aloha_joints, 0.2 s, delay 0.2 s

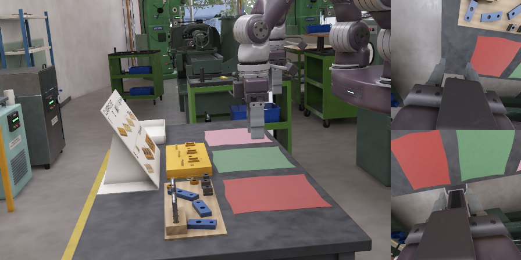R joints -24 9 17 119 0 35 23, 345 -61 278, 0 0 -100, 3 -100 0, 50. L joints 21 36 6 91 0 46 -23, 477 353 254, 0 0 -100, -3 -100 0, 50. Torso joints 816. Base. Camera 635 1330 506, -2 -97 -24, -100 4 -6
[0.374, 0.633, 0.113, 1.590, 0.000, 0.807, -0.402, 0.53, -0.422, 0.162, 0.296, 2.070, -0.002, 0.615, 0.395, 0.53, 0.816, 0.000, 0.000, 0.000]

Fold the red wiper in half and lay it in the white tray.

[0.341, 0.612, 0.166, 1.666, 0.000, 0.700, -0.587, 0.53, -0.442, 0.244, 0.333, 2.028, 0.002, 0.534, 0.187, 0.53, 0.816, 0.000, 0.000, 0.000]
